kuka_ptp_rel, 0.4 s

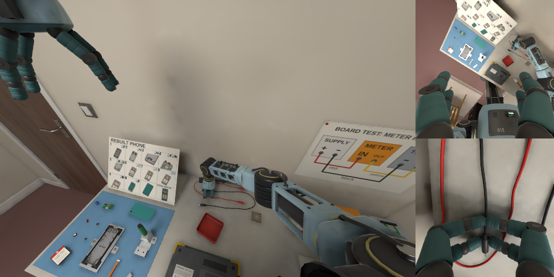R joints 56 17 -81 42 68 -65 -129, 552 -186 813, 0 0 -100, -92 40 0, 0, tips 19 -5 110, 19 8 110, -19 13 109, -19 -13 109. L joints 146 8 -123 45 -36 115 -57, 471 122 1464, 0 0 -100, 0 -100 0, 112, tips 19 66 131, 19 -66 131, -19 -66 131, -19 66 131. Torso joints 828. Base. Camera 135 -29 1542, 75 -27 -61, -34 -94 0

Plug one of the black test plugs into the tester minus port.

R: PTP_REL {A1 -0.01, A2 0.13, A3 -0.02, A4 0.27, A5 -0.05, A6 -0.02, A7 0.15}
R: SET_thumb({thumb_x 0.0, thumb_y 4.1, thumb_z -7.4})
R: SET_index({index_x 0.0, index_y -10.4, index_z -11.1})
R: SET_middle({middle_x 0.0, middle_y -14.4, middle_z -10.4})
R: SET_ring({ring_x 0.0, ring_y 14.4, ring_z -10.4})
L: PTP_REL {A1 0.12, A2 0.12, A3 0.02, A4 0.25, A5 0.03, A6 -0.06, A7 0.09}
